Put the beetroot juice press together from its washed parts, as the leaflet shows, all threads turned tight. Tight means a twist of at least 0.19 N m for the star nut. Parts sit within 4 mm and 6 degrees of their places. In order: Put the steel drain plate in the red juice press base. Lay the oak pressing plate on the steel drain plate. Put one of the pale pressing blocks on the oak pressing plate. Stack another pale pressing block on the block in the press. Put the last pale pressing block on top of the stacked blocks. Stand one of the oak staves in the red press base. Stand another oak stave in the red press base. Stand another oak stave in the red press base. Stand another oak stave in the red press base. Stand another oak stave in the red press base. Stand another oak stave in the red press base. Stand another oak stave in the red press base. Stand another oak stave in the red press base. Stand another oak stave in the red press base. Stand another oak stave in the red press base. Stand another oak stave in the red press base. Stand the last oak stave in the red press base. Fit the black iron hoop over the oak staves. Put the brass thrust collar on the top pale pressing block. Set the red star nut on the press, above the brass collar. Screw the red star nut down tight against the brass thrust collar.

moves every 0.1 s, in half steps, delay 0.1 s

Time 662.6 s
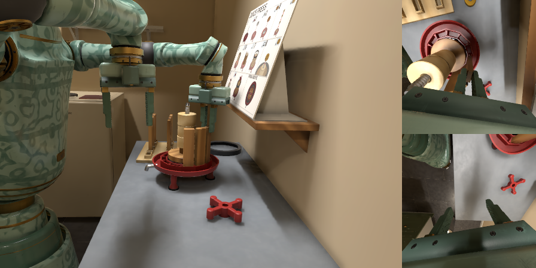C514 R463535403504599488592500538076e442480340 L508549457500600501593500462032e455495506

L499500502
hold
L500488500
L500472500
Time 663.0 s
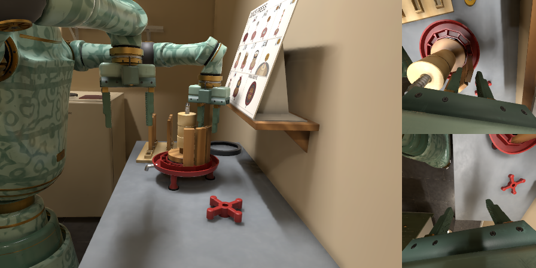C514 R463535403504599488592500538076e442480340 L508549457500600501593500462032e455495507

L497448505500498500500
L495424511500496500500
L489422531499490502500
L483434554499486502500
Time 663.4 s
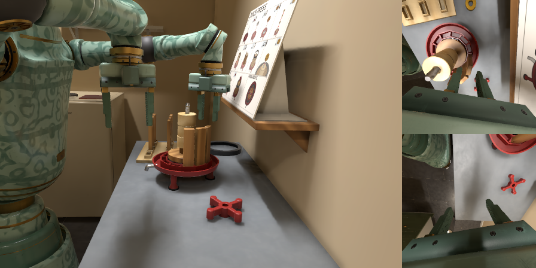C514 R463535403504599488592500538076e442480340 L507536459500600500594500465032e454487510

L479466578500484500500
L475500594500482500500
L473522598499482502500
L474536596501482503500
